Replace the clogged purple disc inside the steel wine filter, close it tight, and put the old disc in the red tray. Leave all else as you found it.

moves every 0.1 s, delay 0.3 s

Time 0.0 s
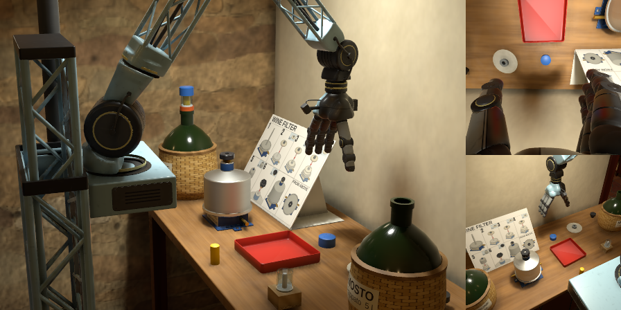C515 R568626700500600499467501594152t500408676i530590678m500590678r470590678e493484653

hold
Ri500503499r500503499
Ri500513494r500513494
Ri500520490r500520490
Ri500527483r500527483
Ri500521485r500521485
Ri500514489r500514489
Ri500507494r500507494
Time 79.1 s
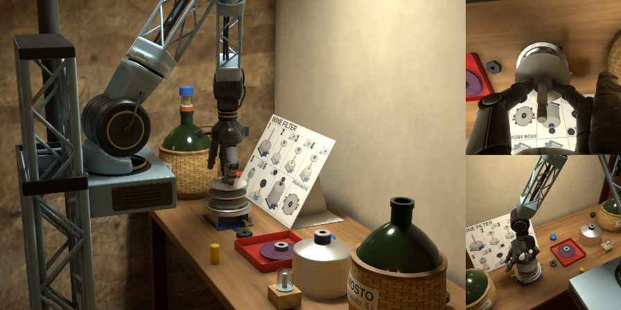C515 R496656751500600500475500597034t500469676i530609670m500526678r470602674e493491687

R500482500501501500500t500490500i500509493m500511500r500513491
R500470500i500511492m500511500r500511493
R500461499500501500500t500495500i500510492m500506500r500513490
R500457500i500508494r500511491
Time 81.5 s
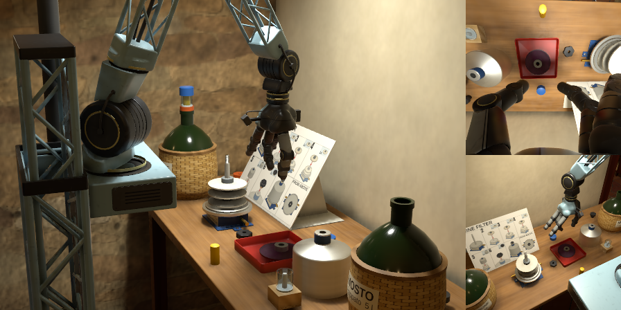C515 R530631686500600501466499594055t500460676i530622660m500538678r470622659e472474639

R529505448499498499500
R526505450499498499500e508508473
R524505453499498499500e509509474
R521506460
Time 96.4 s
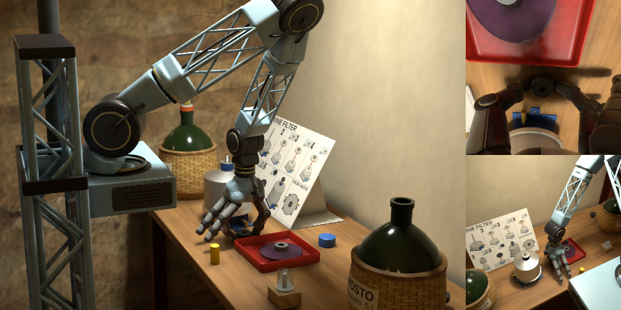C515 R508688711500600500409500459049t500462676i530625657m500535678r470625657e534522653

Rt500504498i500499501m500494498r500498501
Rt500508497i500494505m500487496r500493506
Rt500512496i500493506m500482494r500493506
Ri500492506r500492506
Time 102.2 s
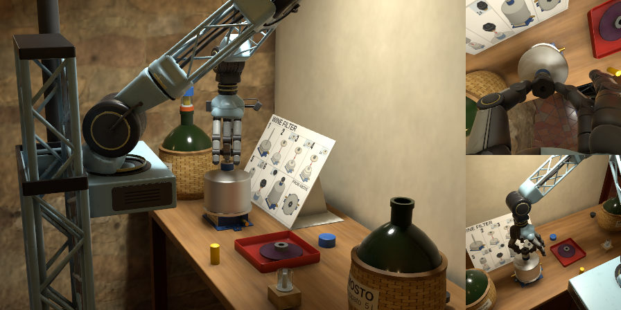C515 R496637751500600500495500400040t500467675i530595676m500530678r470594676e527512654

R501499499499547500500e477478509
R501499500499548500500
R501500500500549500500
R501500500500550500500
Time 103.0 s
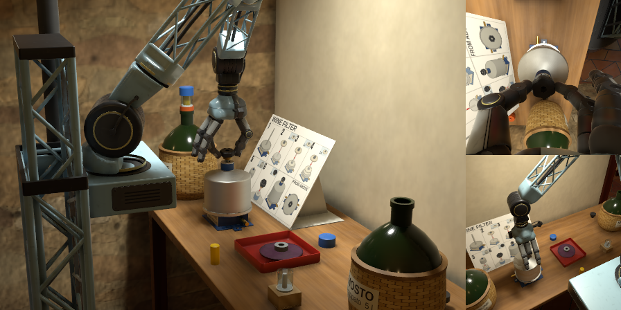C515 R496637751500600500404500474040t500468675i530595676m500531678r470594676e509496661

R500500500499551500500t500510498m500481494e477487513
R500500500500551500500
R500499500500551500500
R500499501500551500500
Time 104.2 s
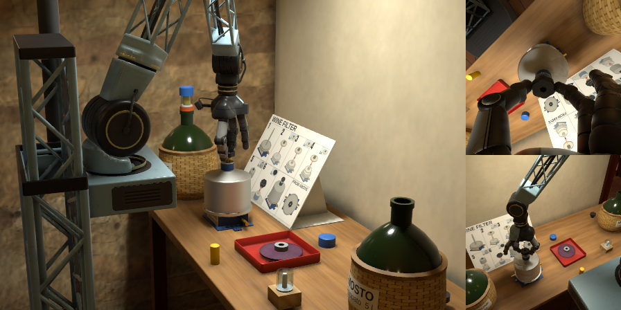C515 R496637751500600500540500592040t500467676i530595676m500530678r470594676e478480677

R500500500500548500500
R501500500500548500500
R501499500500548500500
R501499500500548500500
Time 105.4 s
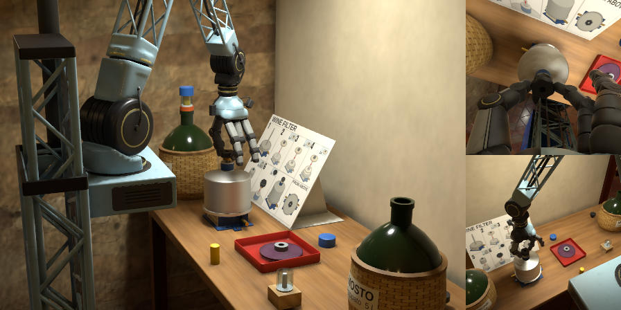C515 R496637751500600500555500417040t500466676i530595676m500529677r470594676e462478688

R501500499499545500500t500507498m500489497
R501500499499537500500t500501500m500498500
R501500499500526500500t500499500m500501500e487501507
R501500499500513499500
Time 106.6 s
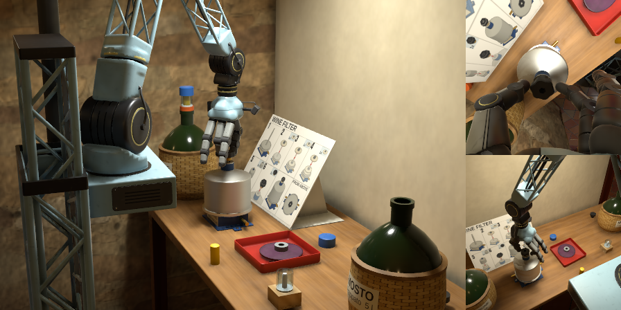C515 R496637750500600500457500410052t500460676i530604672m500536678r470604671e451478694

R499500500500470500500
R500500500500460500500i500503497r500503498
R500500501500455500500
R500499501500453500500
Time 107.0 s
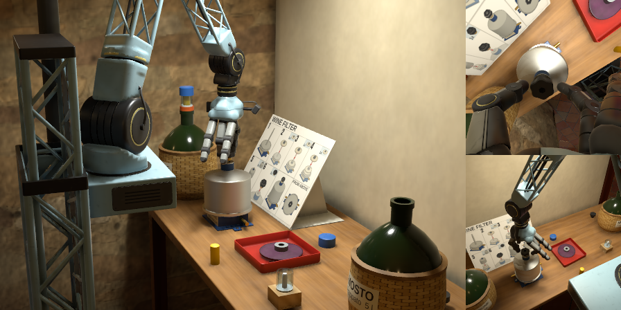C515 R496637750500600500473500404055t500459675i530622659m500538678r470622659e452478693

R500499500500452500500i500501499r500501499
R500500500500452500500
R500500500500453500500
R500500500500453500500
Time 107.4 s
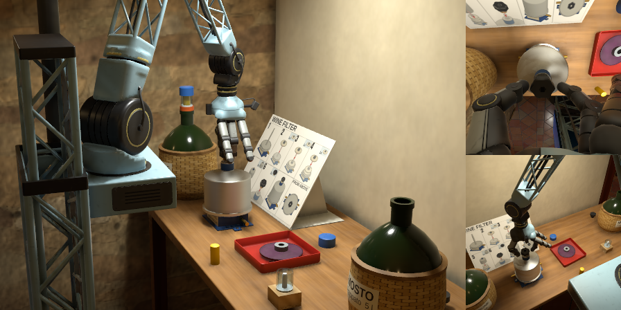C515 R496637750500600500538499408055t500460676i530624657m500538678r470623659e456478691

R500499500500453500500
R500500500500453501500
R500500500500453501500
R500500500501452500500
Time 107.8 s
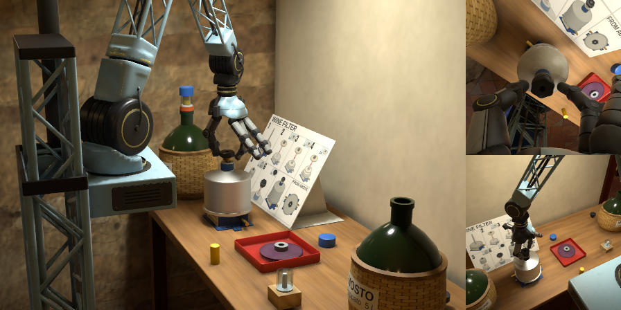C515 R496637751501600500589499455055t500460676i530624657m500538678r470623658e461478688

R500500500501452500500e516501490
R500500499500453500500
R501500500500453500500
R500500500500453500500
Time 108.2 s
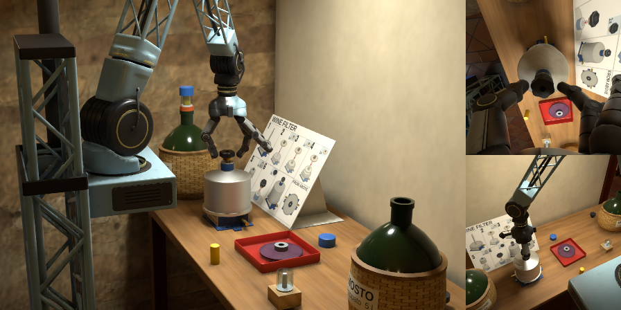C515 R496637751500600500597500524055t500460676i530624657m500538678r470623658e466478685

R500499500500452500500
R501500500500452500500
R501500500500451500500
R501500500500451500500
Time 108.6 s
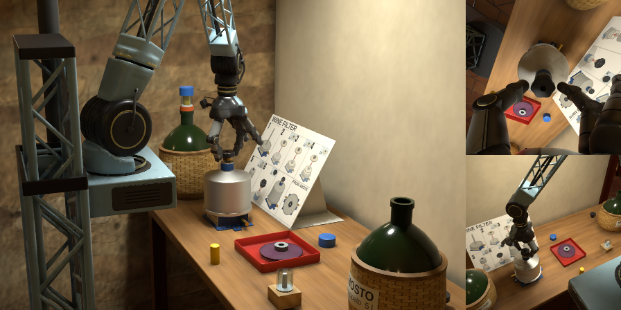C515 R496637751500600500558500581055t500460676i530624657m500538678r470623658e472479681

R500500500500451500500
R500500500500450500500
R500500500500450500500e523508487
R501500499501451500500
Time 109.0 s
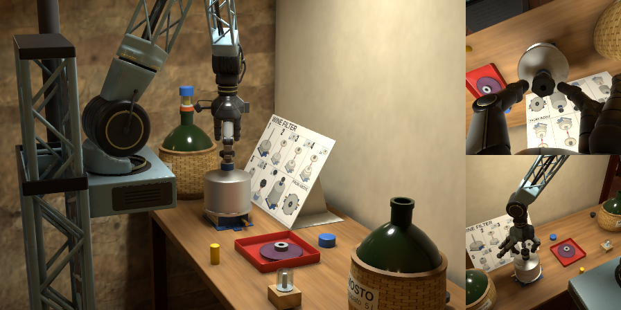C515 R496637751500600500489500599055t500460676i530624657m500538678r470623658e479481677

R500500499501451500500
R500500500500450500500
R500500500500449500500
R500500500500449500500
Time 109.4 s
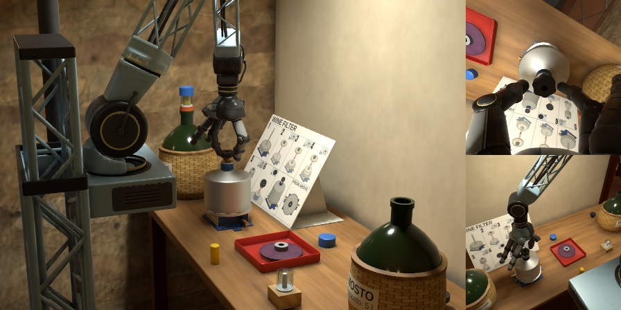C515 R497637751500600500425500566055t500460676i530624657m500538678r470623658e488484672

R500500499500450500500
R500500500501450500500
R500500500501451500500
R500500499500451500500
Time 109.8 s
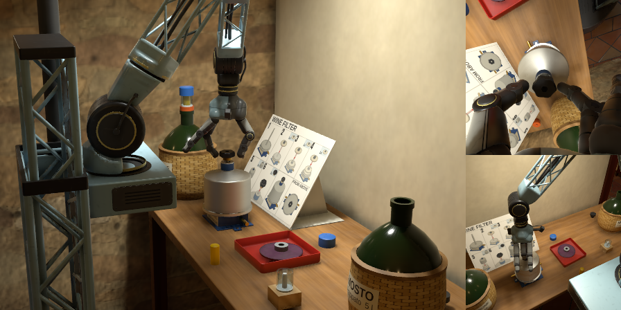C515 R496637751500600500400500496055t500460676i530624657m500538678r470623658e498489667

R499500500500452499500
R500500500501452500500e528523488
R499500500501453500500
R500500500500453500500
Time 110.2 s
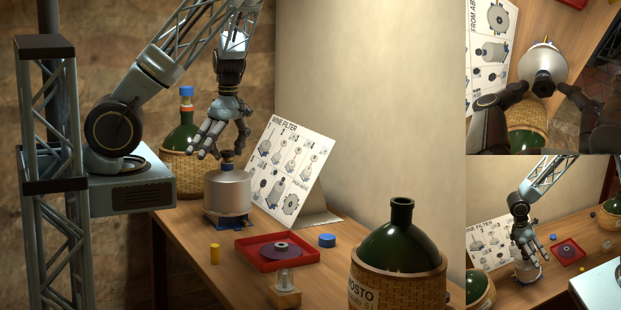C515 R496637751500600500429500430055t500460676i530624657m500538678r470623658e510496661

R499500500500457499500t500503500m500497500
R500500499500465500500t500505500m500495500
R500501499500477500500
Rt500505500m500495500
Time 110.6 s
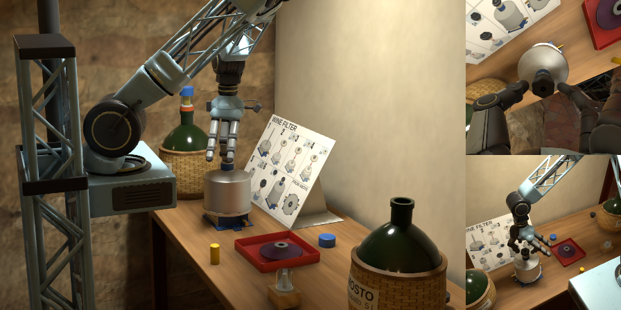C515 R496637751500600500491500400055t500460676i530624657m500538678r470623658e521506656

R499500500500498500500t500504500m500495500
Rt500504500m500495500
Rt500501500m500498500r500501499
R500500500500507500500t500505499i500497503m500493498r500499501e499499500
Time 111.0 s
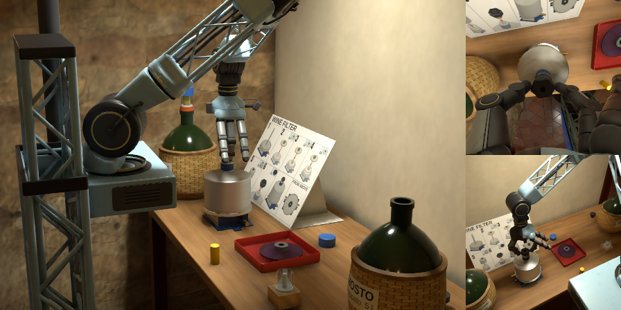C515 R496637751500600500519500402044t500465676i530624657m500532678r470623658e526511655

R500500500500517500500t500509498i500493506m500488496r500495504
R500500500500530500500t500510498i500493506m500486496r500492507
R500500500500540500500t500511497i500492506m500486496r500492507
R500500500500546500500i500492506r500492506
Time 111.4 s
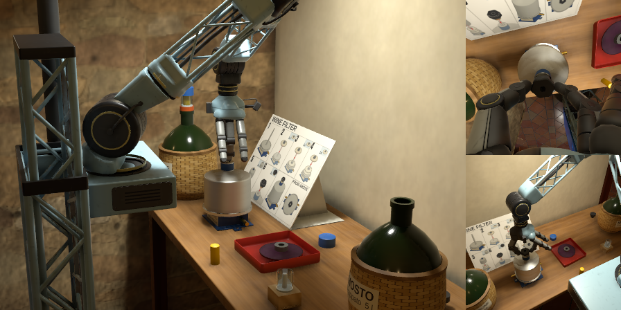C515 R496637751500600500512500401041t500466676i530623658m500530678r470622659e526511654

R501500500500548500500i500492506m500485496r500493505
R501499500499548500500i500492505r500495503e476479511
R501499500499549501500t500509498i500492505
R501500501500550501500i500492505
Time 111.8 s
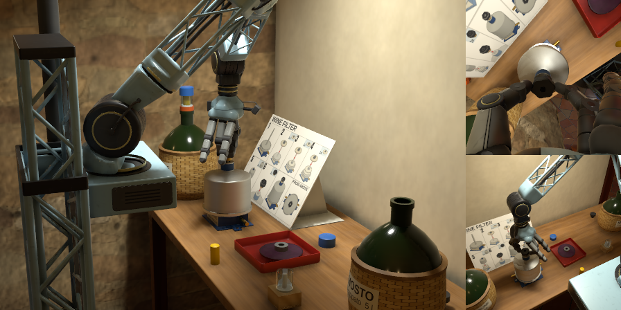C515 R496638751500600500454500411040t500467675i530613666m500530678r470611668e518503658

R501500500500550500500i500492505
R501500500499550500500
R501500500499550500500
R501500501500550500500
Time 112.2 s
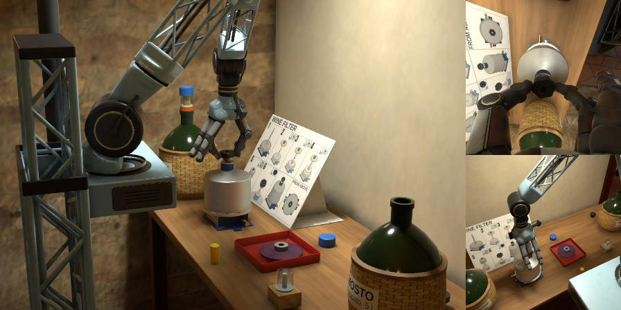C515 R496637751500600500406500465040t500468675i530604672m500531678r470603674e507494663

R501500501500550500500
R501500501500550500500e479490511
R502500501499550500500
R502500501500550500500
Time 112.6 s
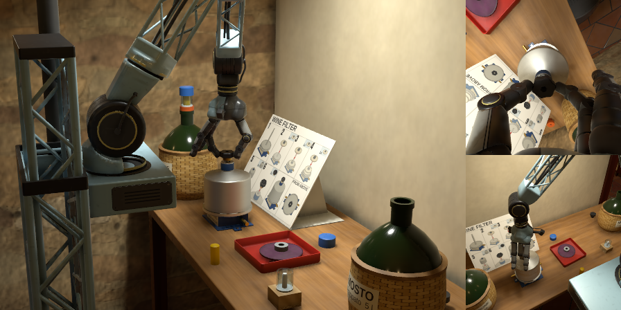C515 R496637751500600500407500537040t500468675i530599675m500531678r470602674e495487669

R502500501500551500500
R501500500500551500500
R501501500500550501500
R501501500500549500500
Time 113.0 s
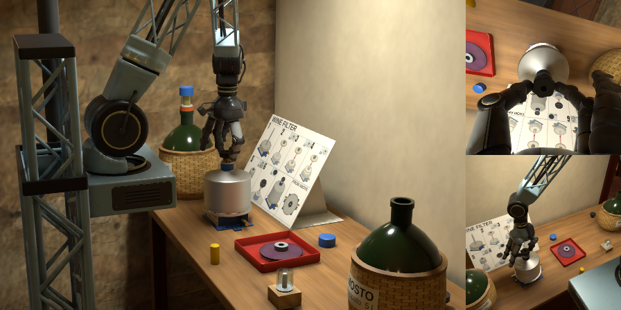C515 R496637751500600500457500590040t500468675i530599675m500531678r470602674e486483674

R501501500499548500500
R501501500499548500500
R501501499500548500500
R501501499500548500500
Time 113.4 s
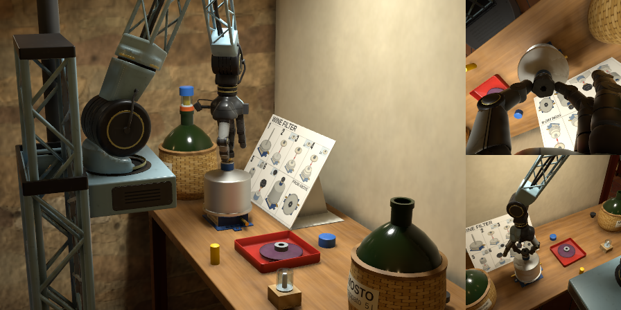C515 R496637751500600500529500596040t500467675i530599675m500531678r470602674e477480678

R500501499500548500500
R500501499500548500500e489499506
R500501499500548500500
R500501499500548501500
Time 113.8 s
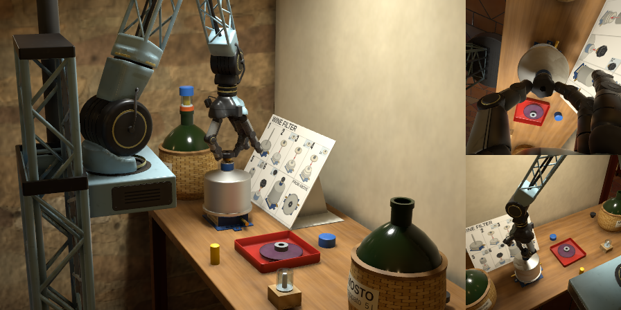C515 R496637751500600500585500553040t500467676i530599675m500530678r470602674e470479682

R500501499500548501500
R500501499499548500500
R500501499499548500500
R499501499500548500500
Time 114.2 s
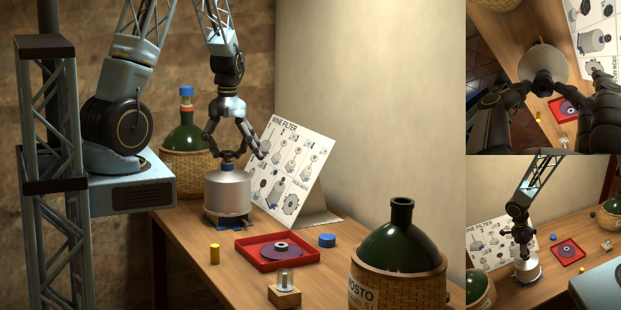C515 R496637751500600500599500485040t500467676i530599675m500530678r470602674e465478685

R499501499500548500500
R499501499500548500500
R500501499499548500500
R500501499499548500500
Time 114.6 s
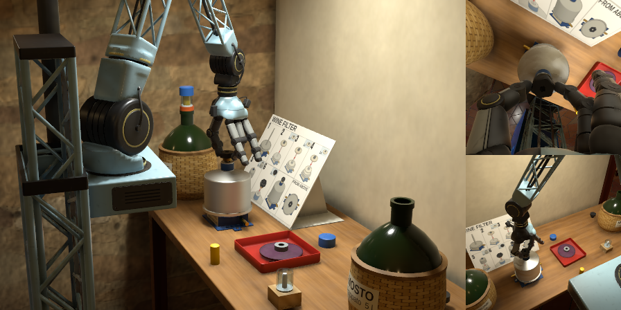C515 R496637751500600500565500424040t500466676i530599675m500530678r470602674e460478688

R500501499500548500500
R500501499500544500500t500506499m500492498r500503498
R500501499500537500500t500501500m500498500r500501500
R500501499499526500500t500499500m500501500e489501508
